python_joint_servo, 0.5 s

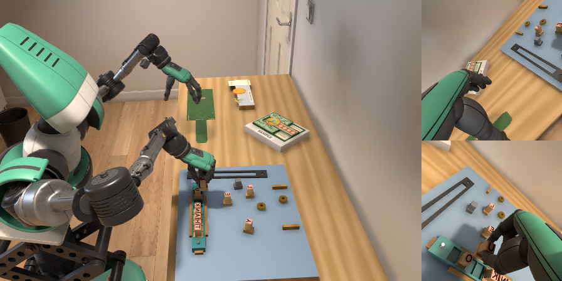R joints 131 30 -106 117 71 -74 89, 500 -5 117, 0 0 -100, 100 5 0, 5, tips 15 31 124, 16 60 126, 6 44 65, -10 41 58, -21 40 52. L joints 41 74 13 126 86 -97 22, 435 316 231, 1 1 -100, -97 25 0, 96, tips 15 12 123, 21 -106 124, 4 -106 125, -13 -107 122, -28 -104 102. Torso joints 151. Base. Camera 511 -934 899, 2 83 -56, 100 -4 -3
right.servo_j([2.284, 0.522, -1.852, 2.047, 1.246, -1.289, 1.552])
right.gripper.move(0.005)
right.move_thumb(0.015, 0.031, 0.124)
right.move_index(0.016, 0.060, 0.126)
right.move_middle(0.006, 0.044, 0.065)
right.move_ring(-0.010, 0.041, 0.058)
right.move_little(-0.021, 0.040, 0.052)
left.servo_j([0.721, 1.299, 0.223, 2.207, 1.509, -1.689, 0.376])
left.gripper.move(0.096)
left.move_thumb(0.015, 0.012, 0.123)
left.move_index(0.021, -0.106, 0.124)
left.move_middle(0.004, -0.106, 0.125)
left.move_ring(-0.013, -0.107, 0.122)
left.move_little(-0.028, -0.104, 0.102)
torso.move(0.151)
base.move(0.000, 0.000, 0.000)

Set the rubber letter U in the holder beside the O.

right.servo_j([2.279, 0.393, -1.822, 2.022, 1.272, -1.362, 1.688])
right.gripper.move(0.000)
right.move_thumb(0.016, 0.042, 0.121)
right.move_index(0.018, 0.049, 0.122)
right.move_middle(0.006, 0.045, 0.063)
right.move_ring(-0.010, 0.042, 0.056)
right.move_little(-0.021, 0.041, 0.051)
left.servo_j([0.723, 1.300, 0.220, 2.207, 1.509, -1.687, 0.377])
